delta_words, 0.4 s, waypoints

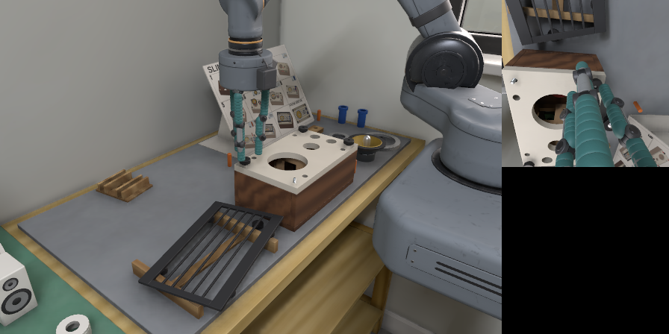R -10 356 758, 0 100 1, -99 0 -16, 37. Base. Camera 524, 0 47 89, 100 0 0

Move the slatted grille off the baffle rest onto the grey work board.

R right 8 down 30 near 82 tipaway 1 cw 38 open 3
